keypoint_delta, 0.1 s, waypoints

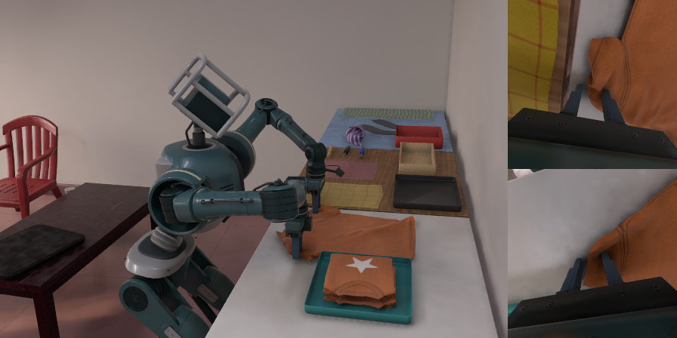R 105 765 1538, 0 100 0, 26 0 97, 35. L 198 765 1883, 1 100 -1, -26 -1 -97, 35. Base. Camera 781, -1 31 95, 100 3 0

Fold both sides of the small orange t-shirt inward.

R500502500500501500500501500 L500503500 B500500500
